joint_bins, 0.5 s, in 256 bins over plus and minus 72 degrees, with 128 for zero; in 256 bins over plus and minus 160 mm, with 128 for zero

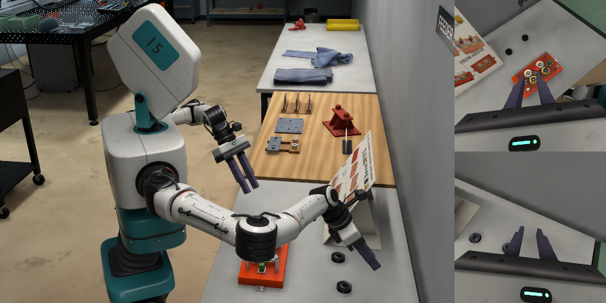R joints 94 65 -102 103 -120 61 60, 591 -381 164, 56 -13 -82, -21 -98 0, 34. L joints 77 38 -67 134 -107 79 34, 374 5 238, 29 -49 -83, -86 -51 0, 33. Torso joints 408. Base. Camera -121 -1372 1059, 26 87 -43, 95 -31 -3

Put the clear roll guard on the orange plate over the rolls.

128 128 128 128 128 128 128 68 128 128 128 128 128 128 128 66 128 128 128 128
